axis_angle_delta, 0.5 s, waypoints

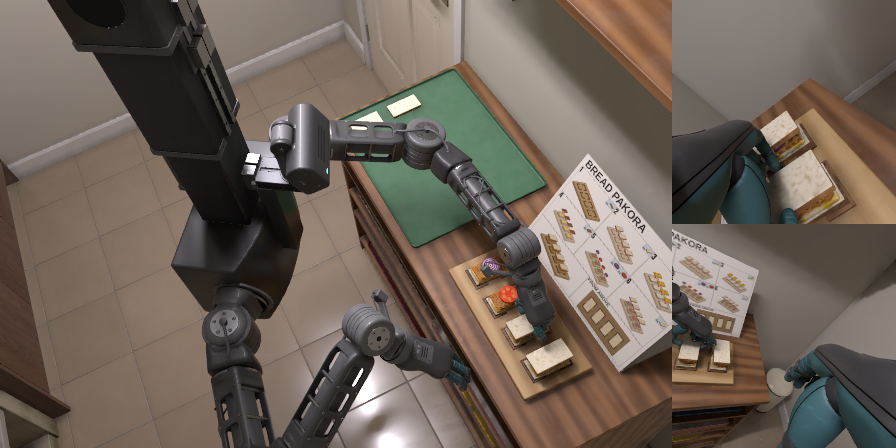R 451 -252 1134, 0 0 -100, 100 0 0, 96, tips 15 -12 123, 21 106 124, 4 106 125, -13 107 122. L 640 -11 863, -1 1 -100, -57 82 2, 28, tips 16 -17 107, 16 -77 108, 6 -44 73, -10 -41 65. Base. Camera 541 -691 2404, -23 49 -84, 97 21 -14

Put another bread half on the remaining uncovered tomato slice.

right position: 0.0 0.0 0.0
left position: -0.5 0.8 3.6; rotation: -0.76 -0.62 -0.20 0.1; gripper: 3.9; thumb: -0.1 0.7 0.9; index: -0.1 -0.7 0.8; middle: 0.0 0.0 0.1; ring: 0.0 0.0 0.1
